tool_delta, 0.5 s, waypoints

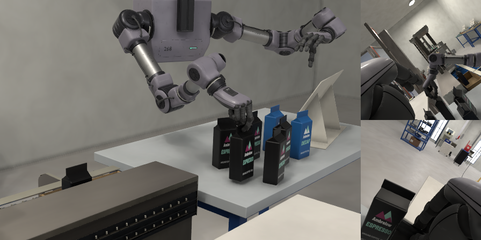R 209 379 1451, 25 97 -2, 77 -21 -61, 0, tips 15 37 123, 21 50 125, 5 49 123, -12 41 58, -27 38 53. L 485 201 1865, -39 82 -42, 57 57 59, 96, tips 15 12 123, 26 -106 124, 5 -106 125, -16 -106 122, -40 -102 103. Base. Camera 1354, 1 24 97, 100 -3 0

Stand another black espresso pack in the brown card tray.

R510517426t504532483i498480490m500486491r500501498l500501498 L500500500500500500500t500500500i500500500m500501500r500499500l500500500 B500500500
